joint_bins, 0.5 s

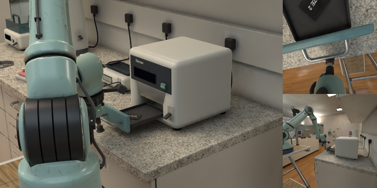R joints -62 39 -3 127 -38 12 97, 572 310 26, 17 -1 -98, 0 -100 0, 40. Camera -66 -772 615, 55 75 -36, 80 -60 -3

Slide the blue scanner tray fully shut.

164 138 145 103 127 143 104 255
